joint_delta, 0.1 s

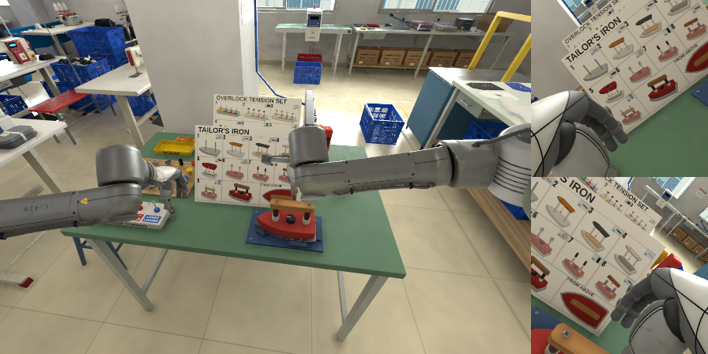R joints 84 38 -89 110 46 -77 100, 659 2 222, 0 1 -100, 100 0 0, 42, tips 14 21 134, 26 80 136, 7 80 135, -11 44 72. L joints 36 78 -51 132 39 -67 71, 568 329 201, 0 0 -100, -100 0 0, 43, tips 14 -21 134, 25 -80 135, 6 -80 135, -11 -43 71. Torso joints 821. Base. Head 8 40. Camera 141 13 689, 75 10 -65, 14 -99 0

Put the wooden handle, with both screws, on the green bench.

R488495495492486505502501t500499500i500500500m500500500r500500500 L499501500500500501500501t500501500i500500500m500500500r500501500
